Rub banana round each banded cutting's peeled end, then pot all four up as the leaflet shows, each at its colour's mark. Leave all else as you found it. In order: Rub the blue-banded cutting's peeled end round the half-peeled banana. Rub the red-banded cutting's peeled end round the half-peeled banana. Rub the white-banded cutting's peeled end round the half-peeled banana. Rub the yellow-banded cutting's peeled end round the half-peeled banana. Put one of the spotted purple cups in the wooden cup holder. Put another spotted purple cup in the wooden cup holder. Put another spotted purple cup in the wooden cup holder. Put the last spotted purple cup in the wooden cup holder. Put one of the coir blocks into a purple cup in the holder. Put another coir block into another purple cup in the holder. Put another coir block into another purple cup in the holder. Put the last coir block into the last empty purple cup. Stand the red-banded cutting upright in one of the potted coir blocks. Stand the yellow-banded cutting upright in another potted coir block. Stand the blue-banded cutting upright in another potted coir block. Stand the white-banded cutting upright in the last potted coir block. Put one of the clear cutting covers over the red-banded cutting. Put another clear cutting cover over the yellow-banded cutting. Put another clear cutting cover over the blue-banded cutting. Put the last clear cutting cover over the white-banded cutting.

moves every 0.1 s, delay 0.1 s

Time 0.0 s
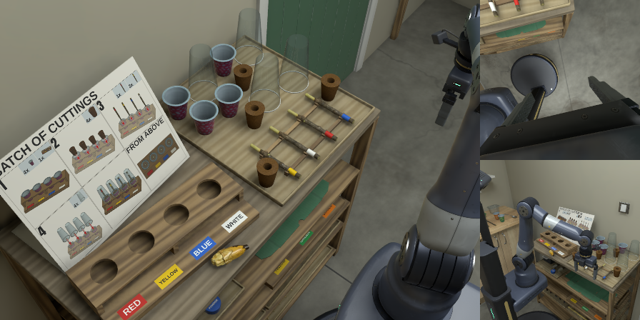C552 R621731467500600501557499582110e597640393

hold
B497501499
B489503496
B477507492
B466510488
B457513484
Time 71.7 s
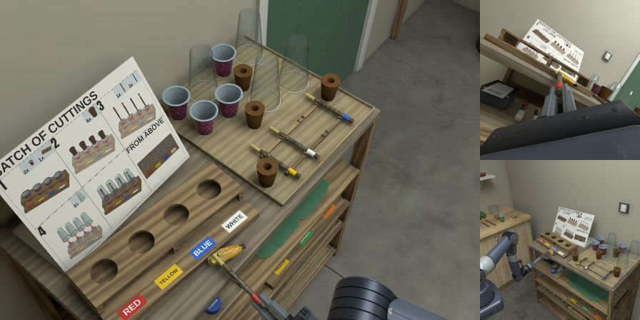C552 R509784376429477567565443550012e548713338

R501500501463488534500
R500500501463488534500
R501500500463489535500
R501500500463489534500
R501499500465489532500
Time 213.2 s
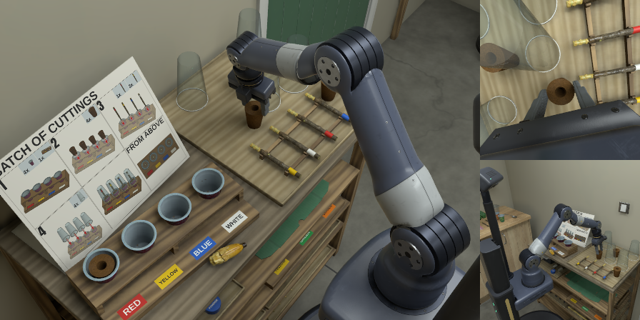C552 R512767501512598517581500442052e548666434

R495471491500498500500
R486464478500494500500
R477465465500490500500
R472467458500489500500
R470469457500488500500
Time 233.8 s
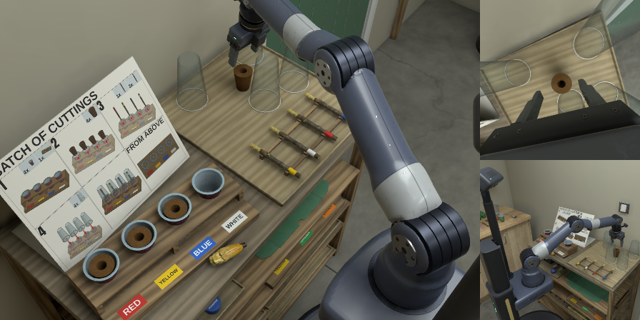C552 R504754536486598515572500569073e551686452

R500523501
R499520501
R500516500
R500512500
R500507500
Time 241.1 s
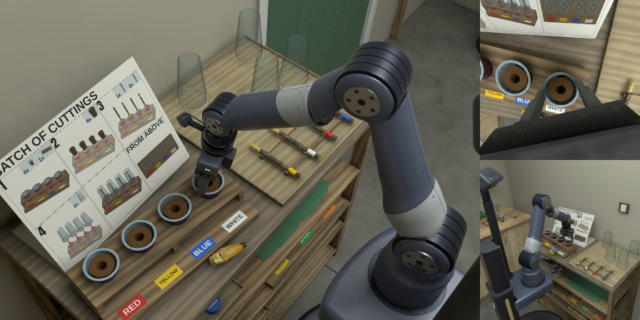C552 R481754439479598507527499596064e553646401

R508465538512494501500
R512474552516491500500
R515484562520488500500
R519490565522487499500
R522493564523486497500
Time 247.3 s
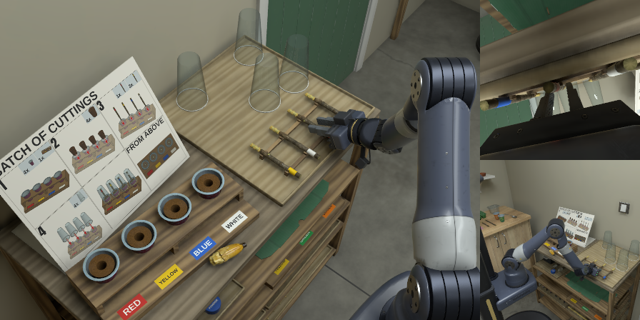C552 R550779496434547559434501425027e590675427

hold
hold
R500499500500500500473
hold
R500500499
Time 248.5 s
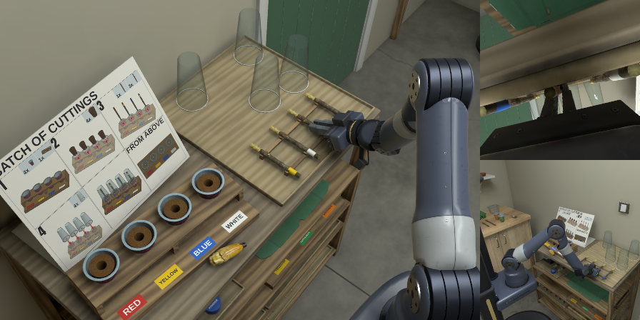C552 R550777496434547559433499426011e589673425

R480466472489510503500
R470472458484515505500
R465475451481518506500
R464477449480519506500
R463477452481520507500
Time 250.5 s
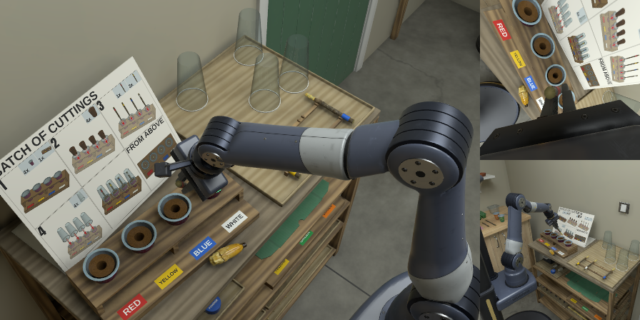C552 R467728409464590522448461576011e560642365

R454480468483515506500
R452480470483516506500
R451482473483516506500
R451486474483516507500
R455498476485515506500
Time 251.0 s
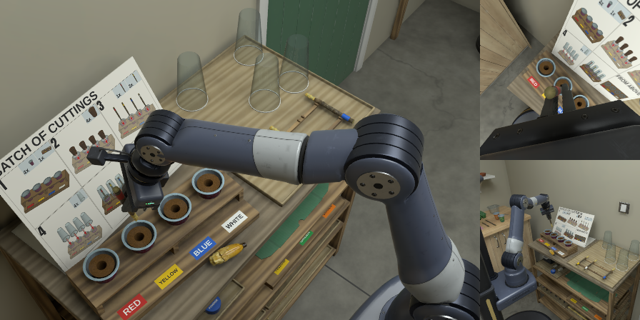C552 R441718392458591505477485596011e545649366

R461511478487513505500
R474525485490509504500
R487535491494506503500
R497534497
R501528500
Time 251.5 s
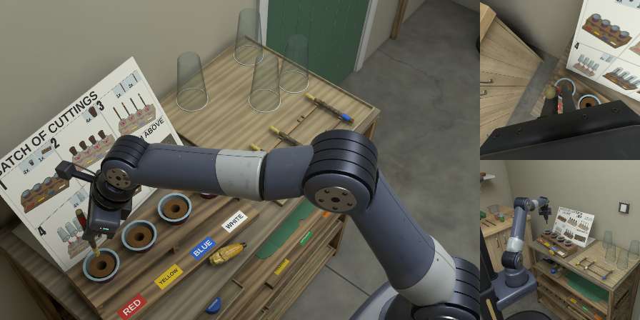C552 R428732385454589497493499600011e534657367

R502517501500500501500
hold
hold
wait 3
R502499500
R503499501
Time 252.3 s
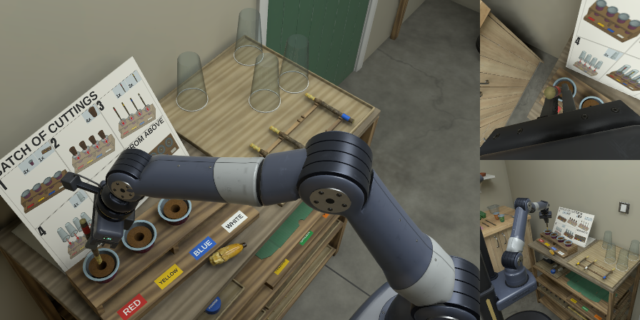C552 R428736385453588497493499600011e533657367

hold
hold
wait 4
R501503500
R501508500499500500500
R501510499
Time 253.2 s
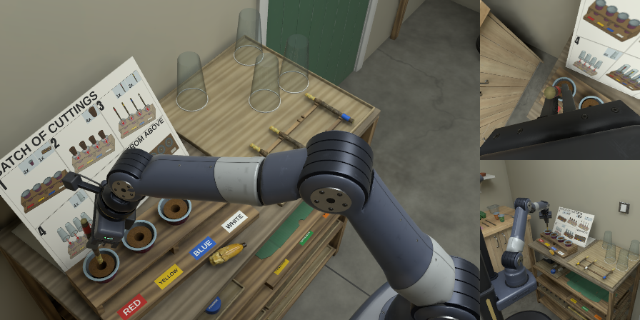C552 R428738385453588497493499600011e533658367

R501511500
R501514500
R501517500
R502519500
R502518500
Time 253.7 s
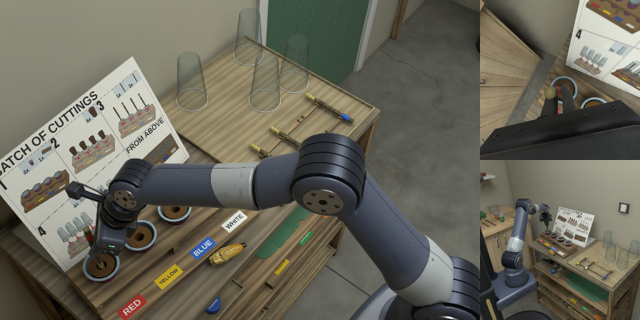C552 R428746385453588496493500600011e530660368

R502513500
R502508501500500500517
R502504500
hold
R501499500
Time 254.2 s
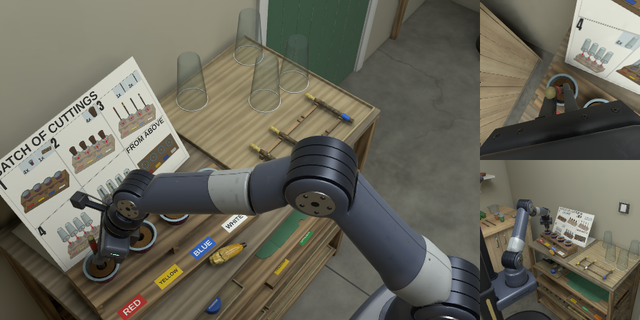C552 R428752385453588496493500600024e529662368

hold
hold
hold
R508486502499501501500
R515474505496504501500
R524472515488514501500
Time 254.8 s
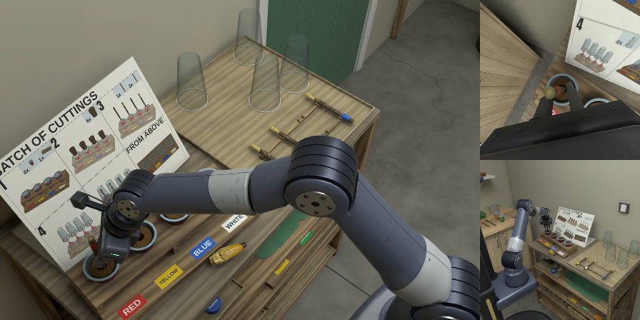C552 R430748385452588496494501600028e533658368

R530481523480525501500
R532489530475531502500
R530496531472533502500
R528499533471535503500
R528497533472535503500
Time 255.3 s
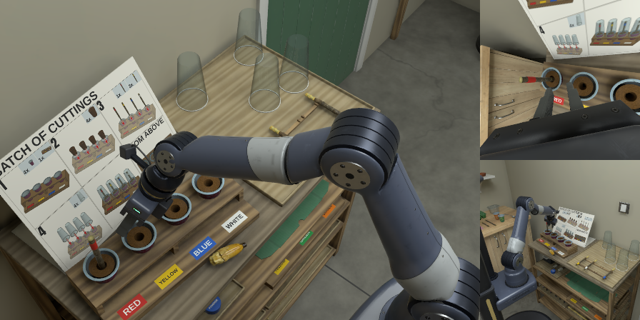C552 R445741399445582486541542581028e545652376

R528496533473534503500
R529495535473535504500
R530494535474535505500
R531494535474535505500
R533494536474535506500
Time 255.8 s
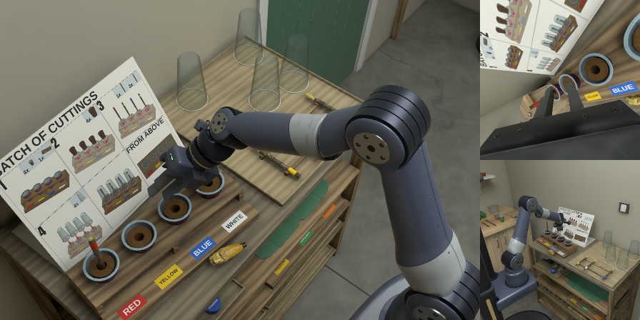C552 R460739418429569488569572511028e556648382

R535494537474535507500
R538494537474535508500
R539495536475535508500
R543495536475536509500
R545497534476535510500
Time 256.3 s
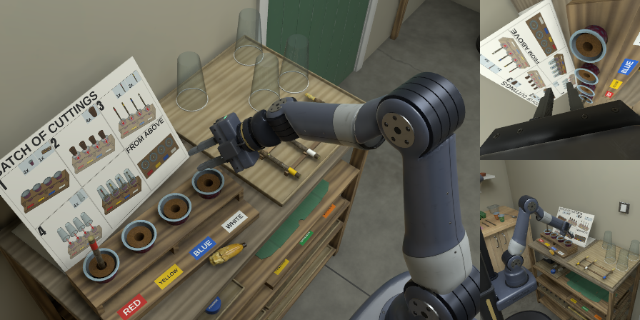C552 R480736438418557508539566436028e567645384

R549498534476535511500
R551500533476536512500
R552503529477535513500
R553509525478534514500
R550518521480531513500
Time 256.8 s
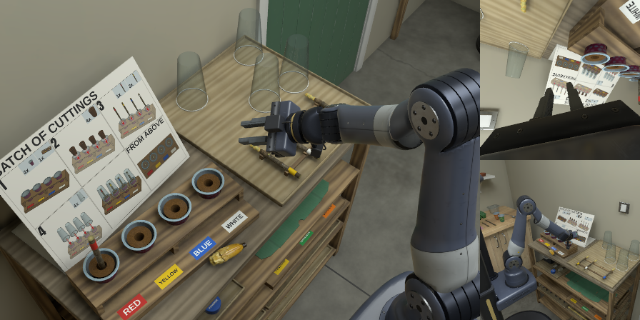C552 R508737456421548539473529408028e577643384

R543527516484526512500
R532534511489519509500
R524538507492514506500
R515540503496508502500
R509541501499505500500
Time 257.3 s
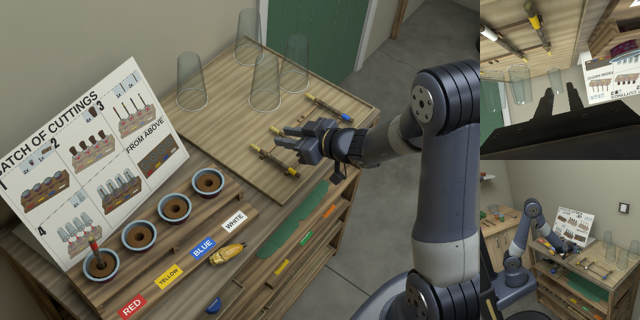C552 R526753463431546556437500422028e576650399

R505536500
R502528499
R501516500
R500505500
hold
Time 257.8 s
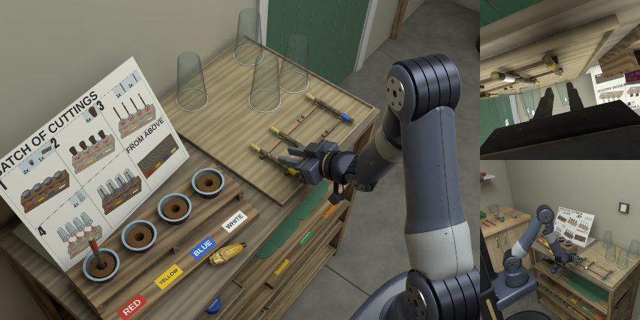C552 R528768463433547558435500424028e573659410

hold
hold
hold
R499500499
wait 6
R496510502
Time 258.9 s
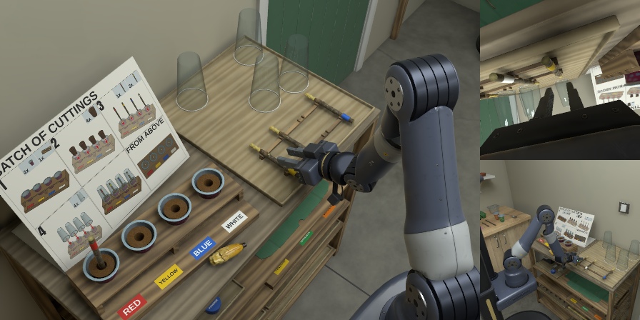C552 R528769463433547558435500424028e573659410

R493520506
R492522507
R493517506
R495512504
R497508502
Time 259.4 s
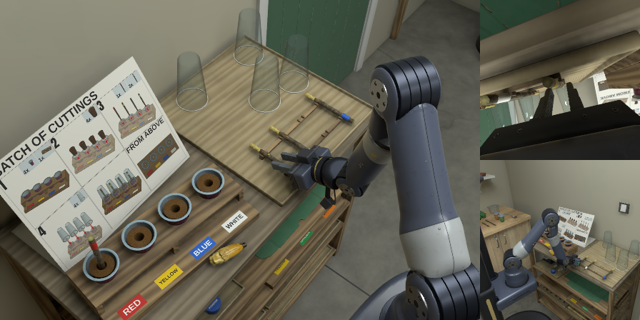C552 R524778466433547558435500424028e568668418

hold
hold
R501499500501500500472
hold
hold
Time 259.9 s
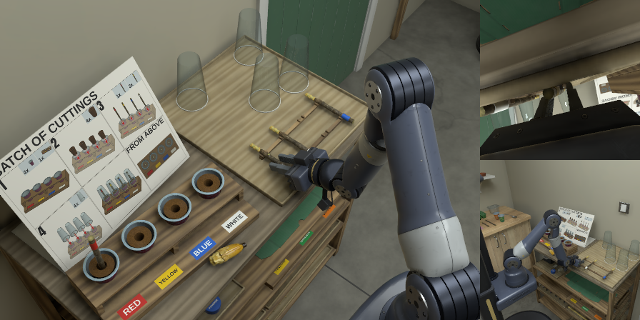C552 R524779466433546558435501424018e568669419

hold
hold
hold
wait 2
R495486499501498499500
R487472498504494499500
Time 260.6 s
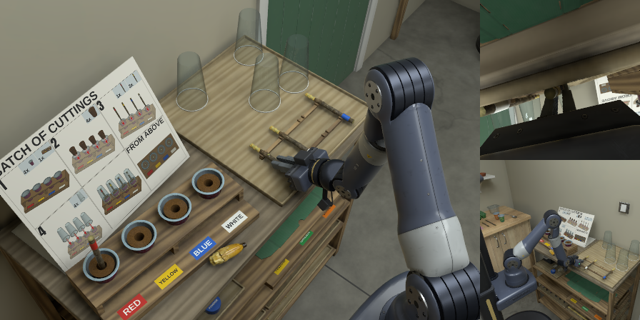C552 R523777466433546558436502423011e568667417

R471466493509485498500
R455466488515476496500
R446469483519471496500
R446472478520469496500
R447473473522468496500
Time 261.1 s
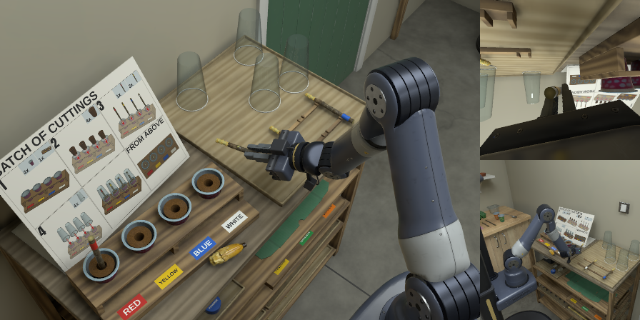C552 R499760459415539536474529408011e564660408

R450473469523468496500
R453474465524467496500
R456475461526466496500
R459476458527465497500
R462478456528465497500
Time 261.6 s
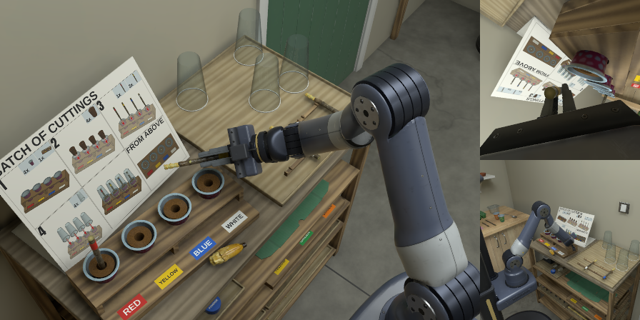C552 R474747439408538498530569434011e557657399

R468481457529465497500
R473481457530465497500
R477482459531466497500
R480483462531467498500
R483483467531467498500
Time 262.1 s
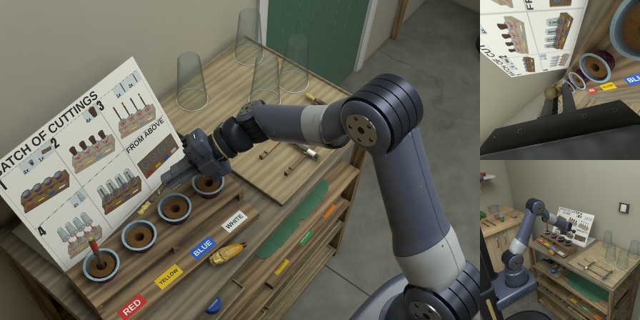C552 R459737417422554468554583509011e552653389

R486484471532468498500
R488482475533469498500
R489480479533470498500
R489478484533471498500
R489476488534471498500
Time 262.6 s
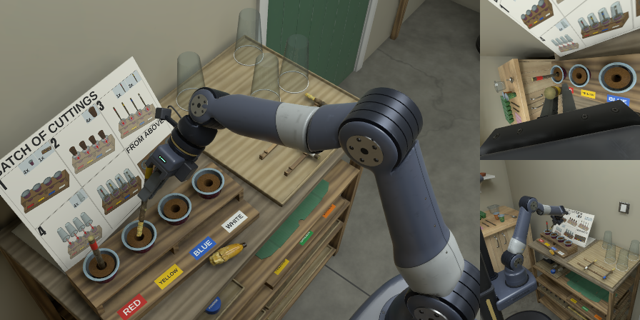C552 R451727404444578471530552580011e550650379

R489480491535473498500
R489490495534476499500
R491511498526482500500
R495530499516489500500
R499535499508494500500
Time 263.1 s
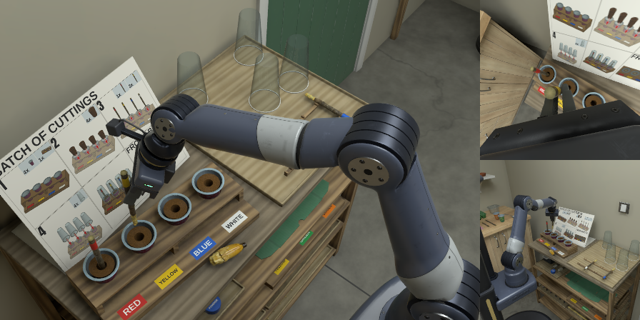C552 R446728402453588495495502600011e546650372

R501528499503498500500
R502516500
R502505501
hold
hold
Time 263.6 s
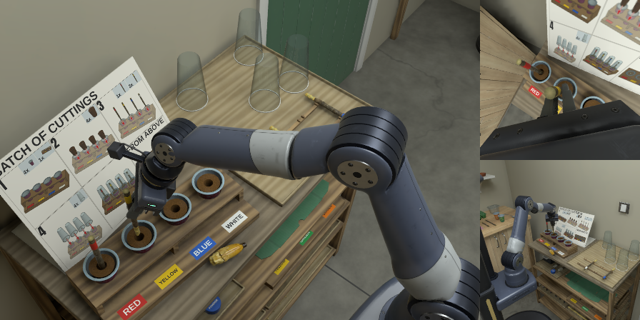C552 R446736402453588497493500600011e544651372

hold
hold
hold
R502498500
hold
R502499500
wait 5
R501503500
R501508501
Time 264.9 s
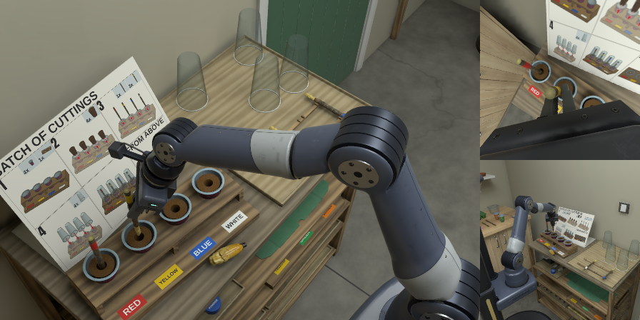C552 R446736402453588497493500600011e544651373

R501511501500500501500
R501512500
R501514500
R501517500
R501518500
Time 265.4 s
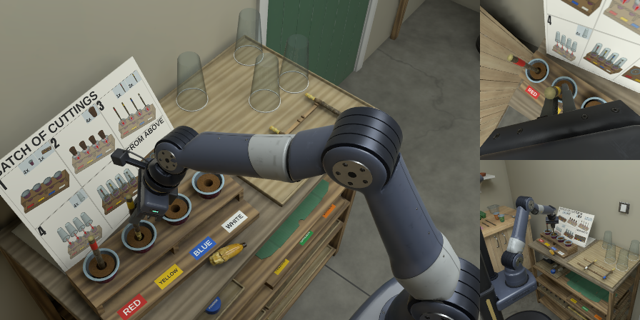C552 R446744402453588497493500600011e542653374

R501518500
R501514500
R502508500500500500517
R502503500
R501501500
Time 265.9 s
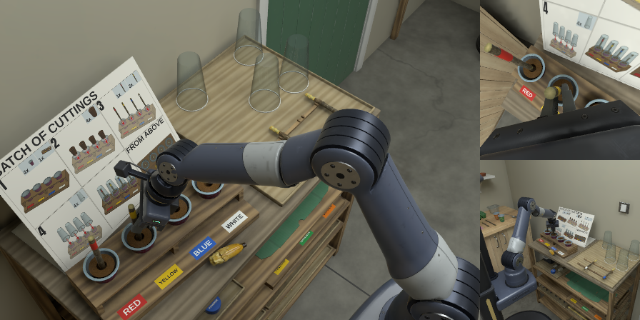C552 R446751402453588497493500600019e539655375

hold
hold
hold
R507485500
R512470501
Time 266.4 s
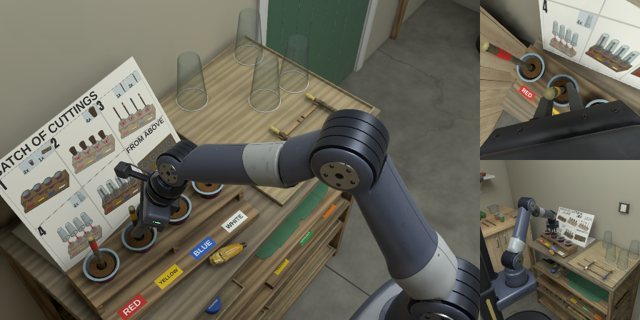C552 R446750402453588497493500600028e540654374

R513457501
R510452501
R505448502501500500500
R502448506502500500500
R503454521506500500500
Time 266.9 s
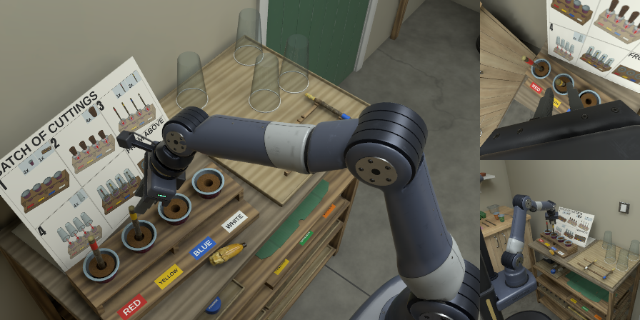C552 R450724403453588498493498600028e551647370

R507466538510500500500
R510483552514500501500
R513499560517499500500
R516508564518499499500
R519510563519499498500
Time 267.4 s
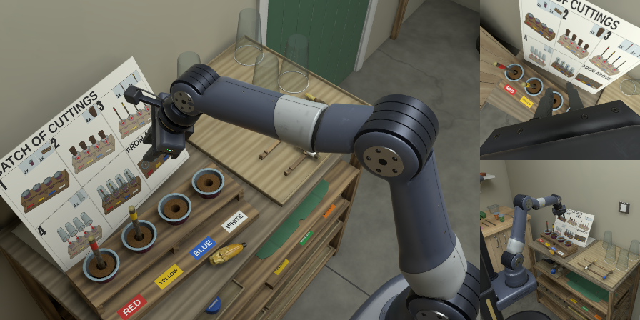C552 R456716431453586521492472596028e553647375

R523511563520498497500
R524511561520497496500
R527509561520496495500
R530509560520495493500
R532508557519495492500
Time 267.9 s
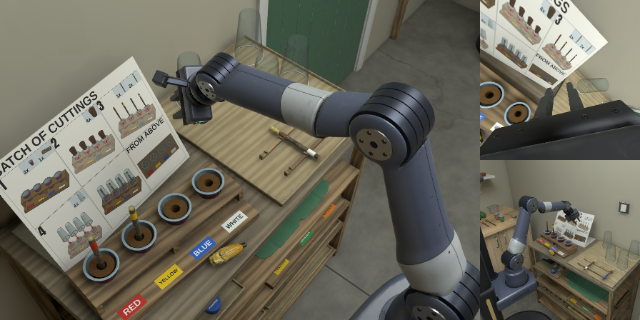C552 R469722464458577548482441579028e554650384

R534507556520494491500
R537507555520493490500
R539507552520493489500
R541507550520492488500
R544508549520490486500
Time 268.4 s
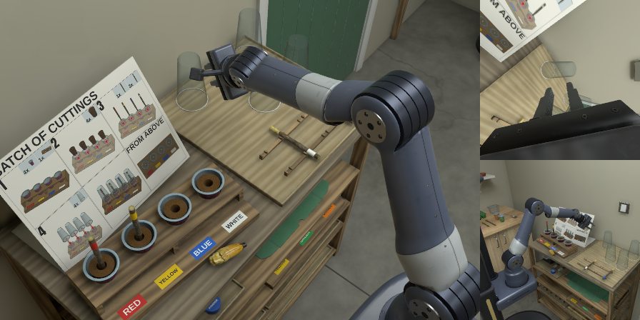C552 R489726494464564568460423550028e558653394

R546508546519489484500
R547510542519488483500
R549511539519487482500
R550513534518486481500
R551515528518484480500
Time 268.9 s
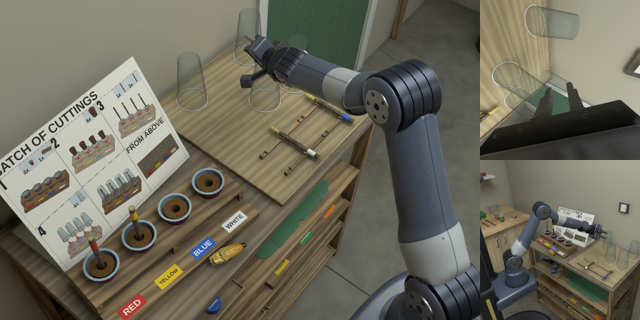C552 R514732516465549580428432510028e565657405

R551518523516482479500
R551521516515482480500
R551525509514480480500
R549527500513479480500
R549530493511479481500
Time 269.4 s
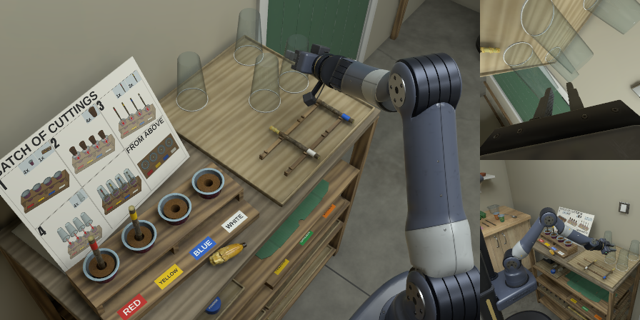C552 R542745524453542578412467465028e579663416

R545532485510479483500
R542532479509478485500
R540531472507478488500
R536530470505480490500
R524526477504486494500
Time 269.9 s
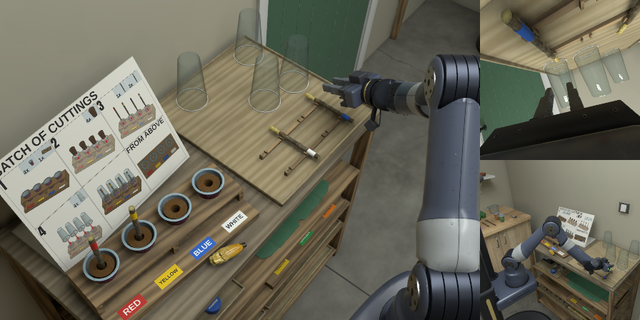C552 R564762512437546562429497430028e597669422

R512522486502492497500
R504513494
R502504498500499500500
hold
hold
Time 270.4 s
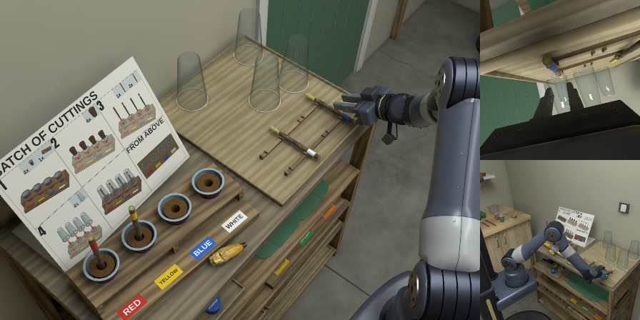C552 R568769508433547558434500424028e600673425

hold
hold
R498499499
hold
R499500499
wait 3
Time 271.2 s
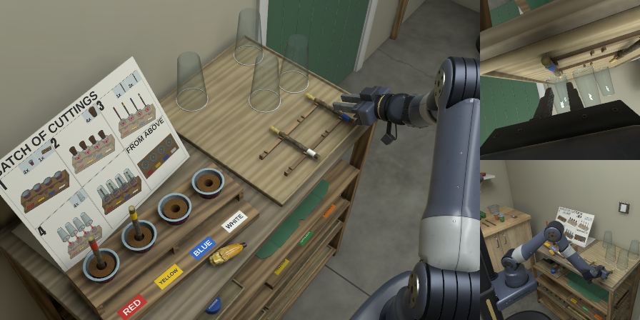C552 R567769508433547558434500425028e600673425

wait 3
R496509503
R493519506500501499500
R492522506
R493517505
R495512504
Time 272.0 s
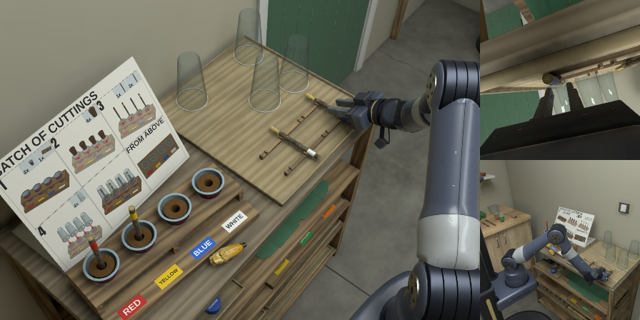C552 R564777511434547559434501425028e598679429

R497507502
R499503501
hold
R500499499
R500499499500500500472
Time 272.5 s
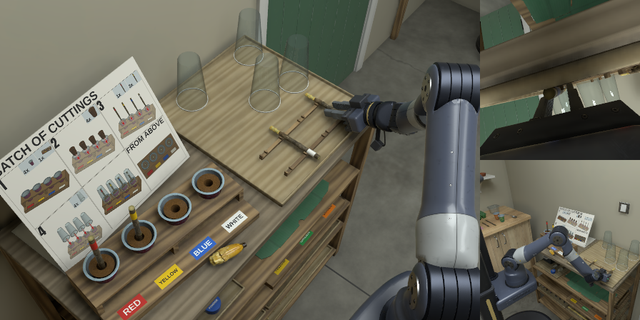C552 R563779512434547559434501425028e598681431

hold
hold
hold
hold
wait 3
R500484499
